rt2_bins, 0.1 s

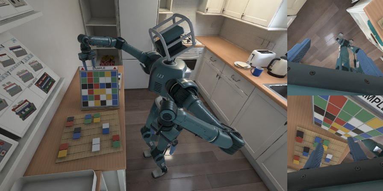R 509 -339 359, -1 -1 -100, -90 -43 1, 57. L 271 401 296, 0 0 -100, 34 -94 0, 110. Base. Camera 514 714 876, -32 -72 -62, -93 37 4

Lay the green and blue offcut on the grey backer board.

0 133 151 126 126 128 121 123 128 128 128 128 128 128 0 128 128 128
